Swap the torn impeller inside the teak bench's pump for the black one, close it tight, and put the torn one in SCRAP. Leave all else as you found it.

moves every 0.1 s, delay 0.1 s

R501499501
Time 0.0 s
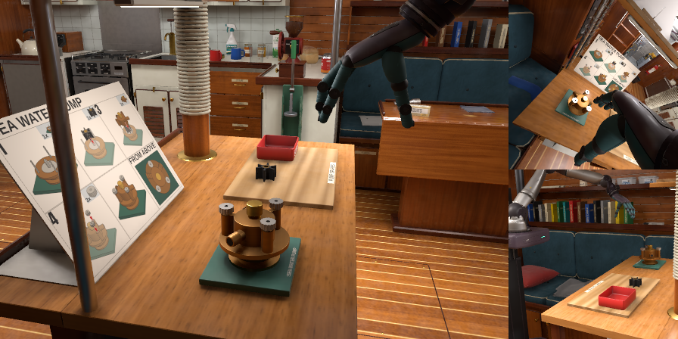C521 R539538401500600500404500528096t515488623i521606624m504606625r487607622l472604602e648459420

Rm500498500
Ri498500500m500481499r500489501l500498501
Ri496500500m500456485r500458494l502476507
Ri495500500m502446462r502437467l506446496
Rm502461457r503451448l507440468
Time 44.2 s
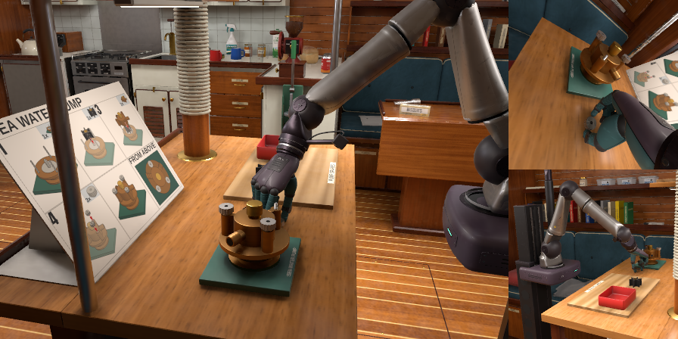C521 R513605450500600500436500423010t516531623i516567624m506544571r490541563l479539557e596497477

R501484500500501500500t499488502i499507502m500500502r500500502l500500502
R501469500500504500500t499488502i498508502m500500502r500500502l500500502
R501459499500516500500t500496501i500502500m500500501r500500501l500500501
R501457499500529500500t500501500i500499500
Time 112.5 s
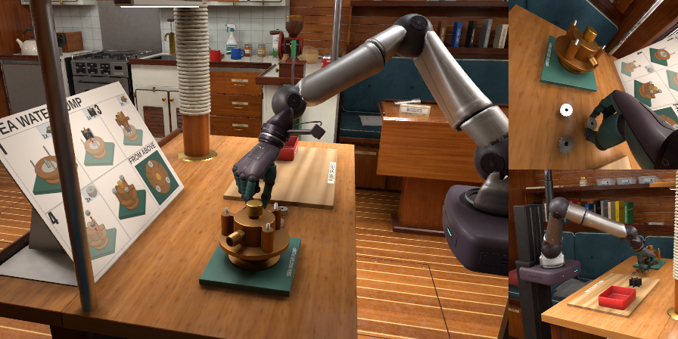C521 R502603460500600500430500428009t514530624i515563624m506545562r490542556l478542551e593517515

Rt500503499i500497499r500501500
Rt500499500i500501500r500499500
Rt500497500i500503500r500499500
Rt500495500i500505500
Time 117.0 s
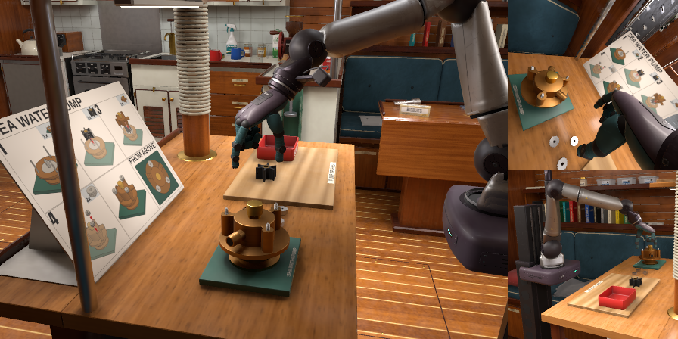C521 R502570449500600500406500467053t515500624i515593625m506543575r490540566l479539559e608494485

R501497467500516500500t500506495i500494495
R500498467500516501500t500505500i500496500
R500498467500516501500t500499500i500499498
R500498467500517501500t500502495i500496492
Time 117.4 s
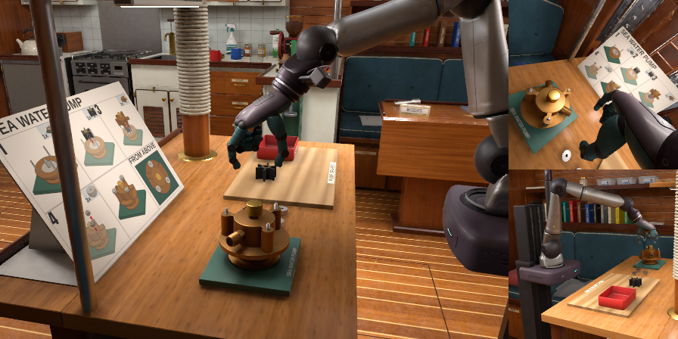C521 R501569436500600500401500488043t515507623i515586622m506543574r490540566l479539559e607493475

R500498467500517501500t500502493i500497492
R501500466500517500500t499505491i500497493
R501501467500516500500t500504492i501496493e483505482
R501502468500516500500t501505493i501496494
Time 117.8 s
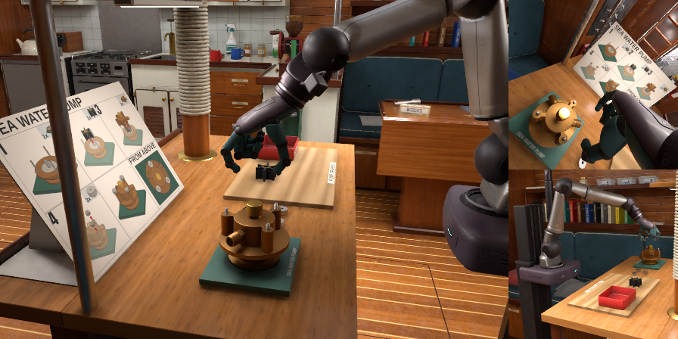C521 R501569426500600500400500505036t515511614i515581613m506543574r490540566l479539559e603493468

R500505473500513501500t501505494i501496496
R500507478500510501500
R501506487500506500500t500502499i500497499
Rt500500499i500499500
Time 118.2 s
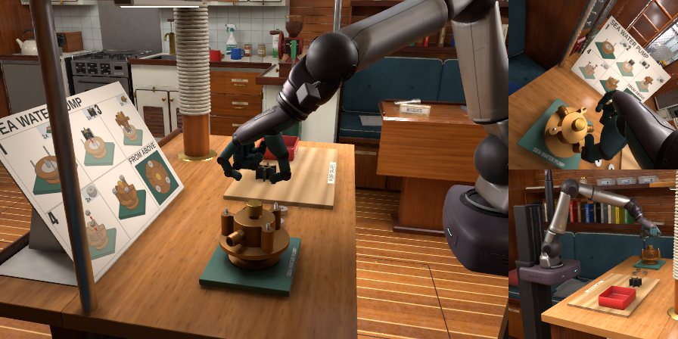C521 R500571416500600500402500520028t516517607i516576607m506543574r490540566l479539559e598495463

Rt500501499i500501500
hold
hold
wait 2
R501508500
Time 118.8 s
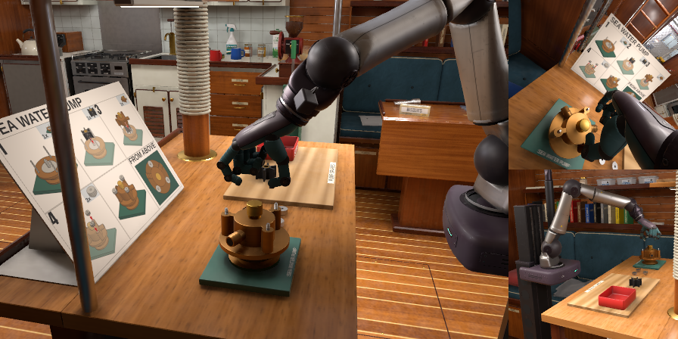C521 R500572416500600500402500522027t516518606i516577607m506543574r490540566l479539559e597495463

R501517500
R501524500
R502524500
R502521501
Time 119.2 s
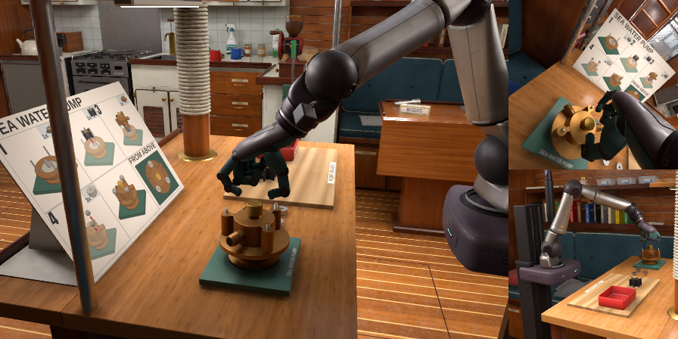C521 R500579415500600500402500522027t516518606i516577607m506543574r490540566l479539559e595496462

R502517501
R501510501
R501504501
hold
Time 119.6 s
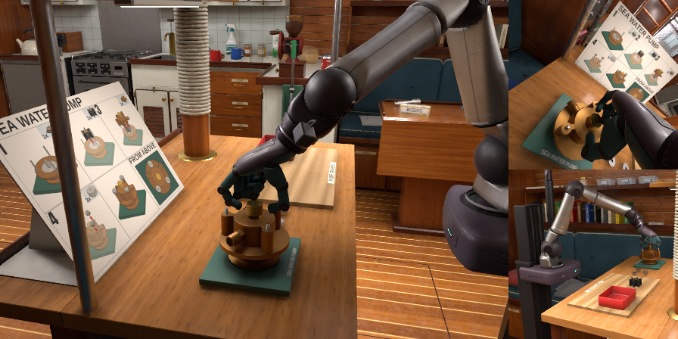C521 R500583415500600500402500522027t516518606i516577607m506543574r490540566l479539559e594497461

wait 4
Rt501505500i501495500
hold
Ri500495500
Ri500495500
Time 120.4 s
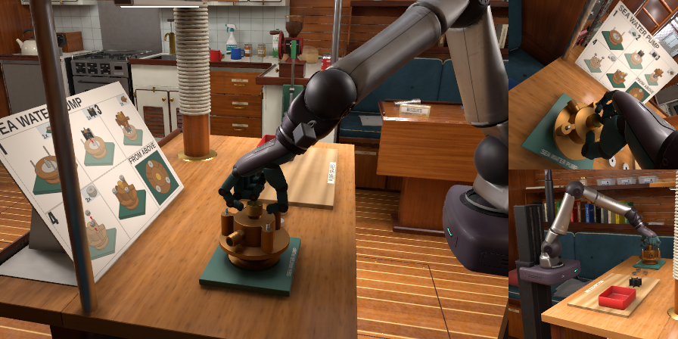C521 R500584415500600500402500522021t517522606i517572607m506543574r490540566l479539559e594497461

Rt500501500i500495500
Rt500498500i501495500
Rt499496500i500495500
Rt500507498i501494497m500500499r500500499l500500499
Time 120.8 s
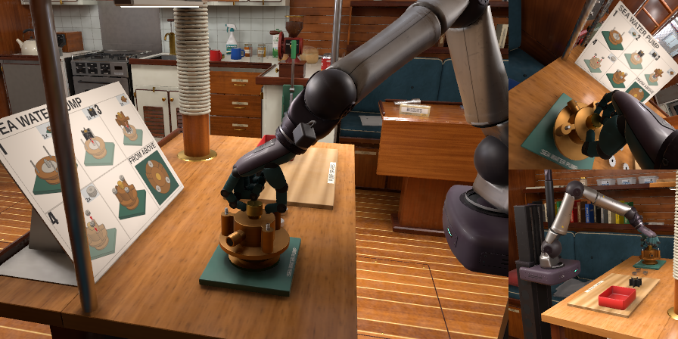C521 R500583416500600500402500522019t517521606i517567608m506543574r490540566l479539559e594497461

Rt501520494i503484492m500500497r500500497l500500498
Rt503529488i505476484m500500497l501500497
R502499500t504528486i506474482m500500497r500500497
Rt504530484i506472480m500500497r500500497l501501497
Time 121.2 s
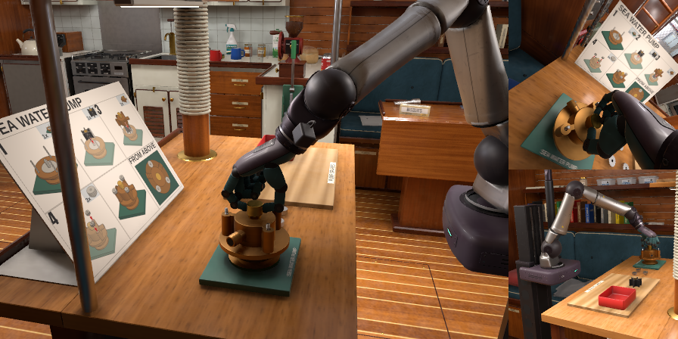C521 R500583416500600500402500522012t517528606i518566607m506543571r490540563l479539557e594497461

Rt504528485i506472481m500500497
Ri506471480m500500497r500500497l500500498
Rt504528483i507470478m500500497r500500497l500500498
Rm500500497l500500498
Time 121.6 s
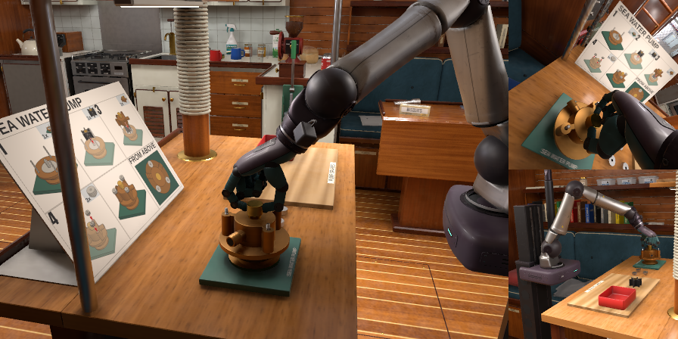C521 R500583415500600500402500522011t516529606i517566608m506544566r491540559l479540553e594497461

Rm500500497r499501498l500501498
hold
R500497501m500501498r500501498l500501499
R500490501
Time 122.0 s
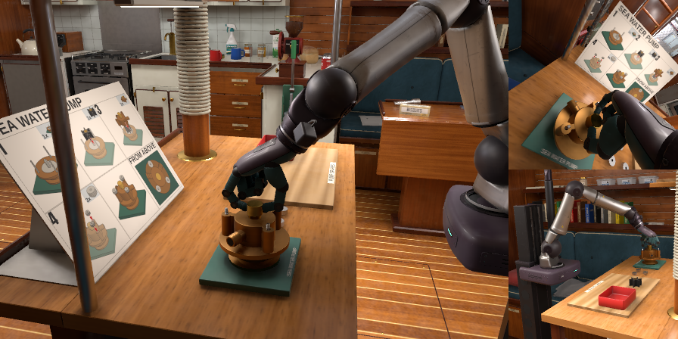C521 R500583415500600500402501522011t516529606i517567608m506544563r490541557l479541552e594497461

R500482501
R500473501t504528482i507470477m500501500r499502499l500501499
R501468501t505530480i508468476
R502468500
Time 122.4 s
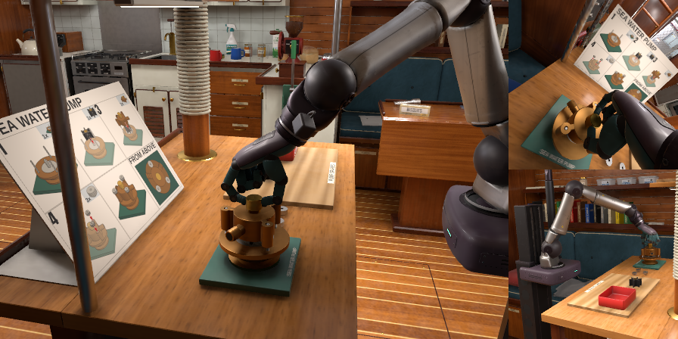C521 R500577415501600500402501522011t517529607i517566608m506545563r490543556l478542551e596496462

R501466502
R499465505
R495469515
R488478529
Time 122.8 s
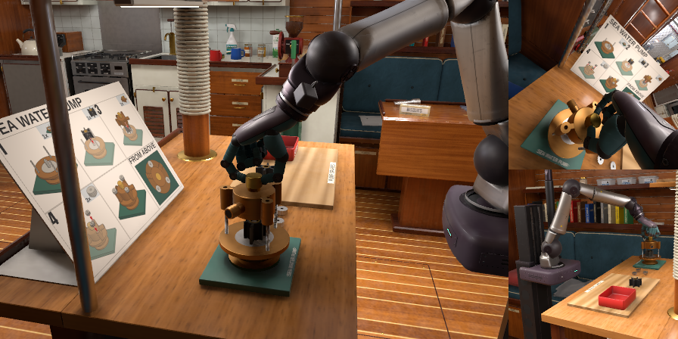C521 R500568417500600500402500522011t518530608i517567609m506545563r490543556l478542551e599495463

R483487542e499500515
R479492550e496502518
R478495552
R478495552500500501500t502529479
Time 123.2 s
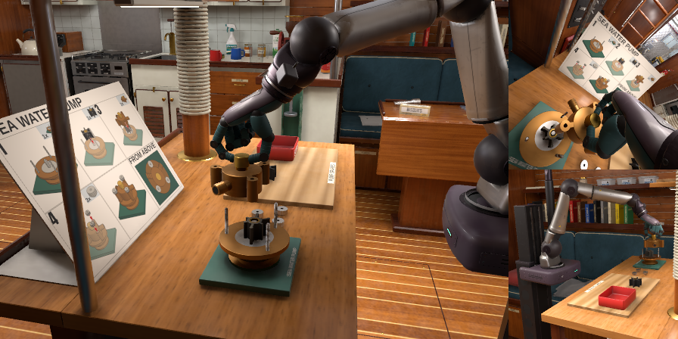C521 R493565432501600500402501522011t519530608i517567609m506545563r490543556l478542551e598495468

R478495552
R478496552
R480501550
R482507545
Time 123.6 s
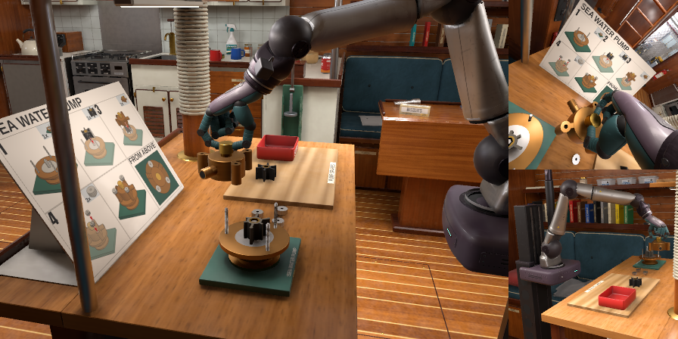C521 R485566450500600500402500522011t518530608i517567609m506545563r490543556l478542551e596497474

R485519538
R488532529
R492543520
R496549513
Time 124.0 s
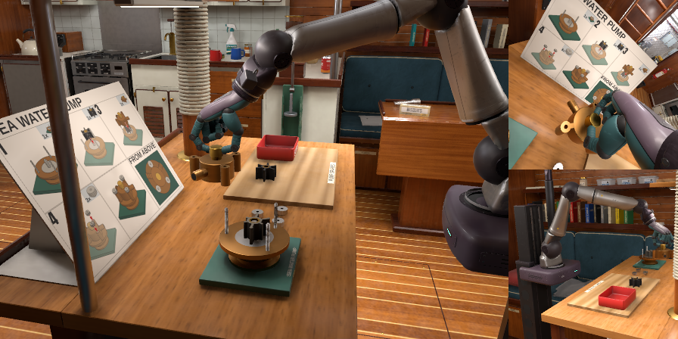C521 R480576461500600500402500522011t518530608i517567609m506545563r490543556l478542551e591500478

R499548508e482511504
R501544504
R501535501
R502526500
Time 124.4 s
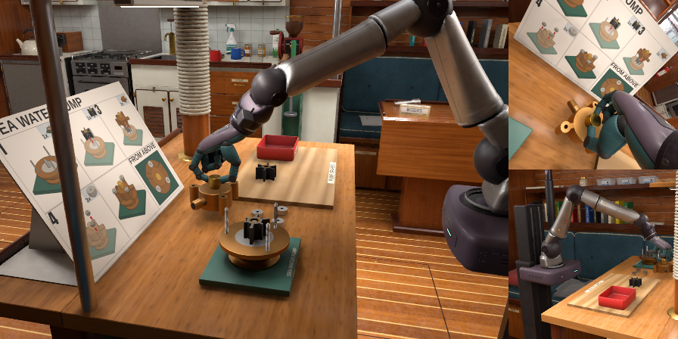C521 R480593463500600500402500522011t518530608i517567609m506545563r490543556l478542551e586503479

R501514500
R502505501
hold
hold
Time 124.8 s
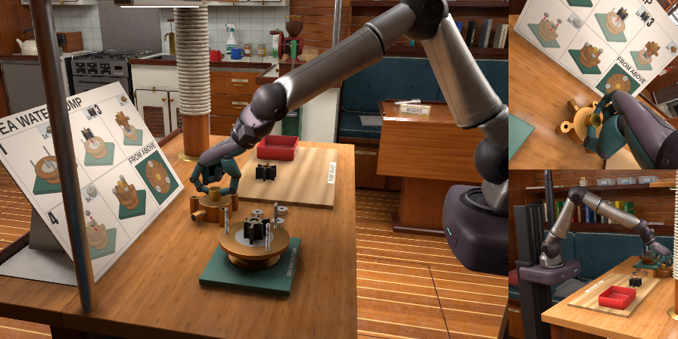C521 R480597463500600500402500522011t518530607i517567609m506545563r490543556l478542551e584504478

R501496501500500500500
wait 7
Rt502529480i507468477
R501499500t501515492i504482491
Rt500499500i500499500
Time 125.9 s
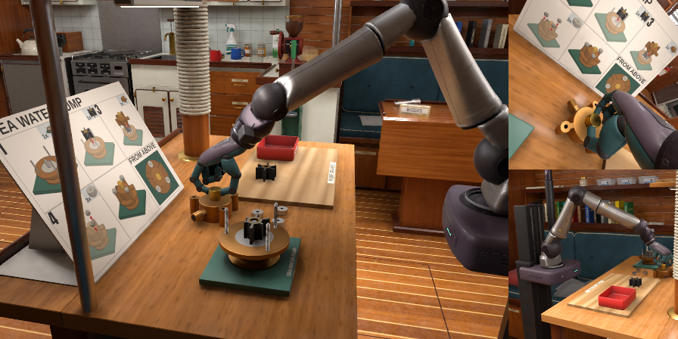C521 R480597463499600500402499522011t517530608i518567609m506545563r490543556l478542551e584504478

Rt500498500i499502500
R502499500t500496500i499505500
Rt499489500i498511499m500499503r500499502l500499502
Rt498486501i498511499m500498507r500499504l500499503
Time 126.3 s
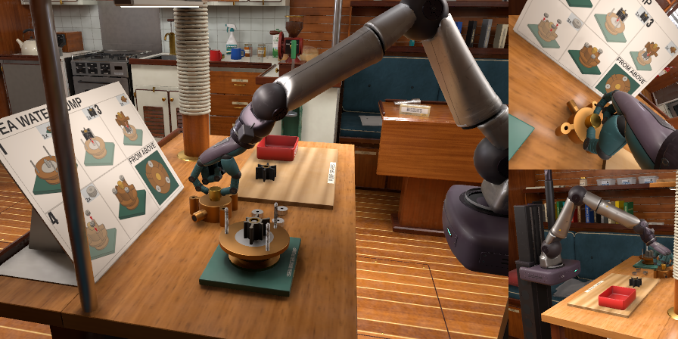C521 R480596463499600500402499522017t517527608i518571609m506545563r490543556l478542551e584504478

Rt498491500i498506499m500498508r501497505l501498506
Rt500497499i500500499m500500506r500499506l500499504
R501495501m500500504r500500504l500500503
R501487501500500499500r500501503l500500502
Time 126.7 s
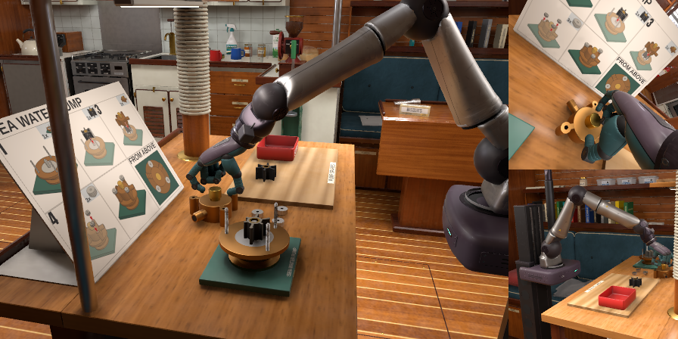C521 R480596463500600500402500522030t516516607i516578608m506543572r490541563l478540557e584504478

R501477501m500500502r500500502
R502470501l501500501
R502474501r500499501l501500501
Rr500500501
